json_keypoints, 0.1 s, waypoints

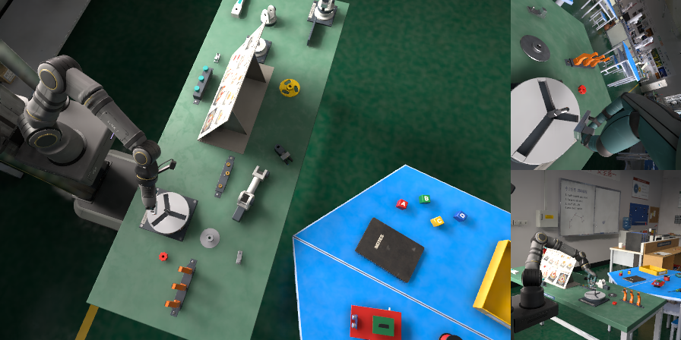R 463 -104 123, -24 -9 -97, 35 -94 1, 3, tips 13 27 104, 13 48 105, 6 37 54. Base. Camera 874 -231 1212, -10 30 -95, 95 31 0
{"arm": {"points": [491.2, -92.6, 238.6, 458.7, -93.3, 122.6, 466.5, -114.5, 122.7], "thumb": [13.1, 27.4, 103.9], "index": [13.4, 47.8, 105.2], "middle": [5.6, 37.3, 54.2]}, "base": [0.0, 0.0, 0.000]}

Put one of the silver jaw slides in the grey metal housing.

{"arm": {"points": [515.1, -49.1, 223.9, 468.9, -57.5, 113.0, 476.5, -76.0, 113.0], "thumb": [13.4, 32.9, 102.3], "index": [14.5, 42.0, 103.3], "middle": [5.5, 37.2, 54.7]}, "base": [0.0, 0.4, 0.001]}
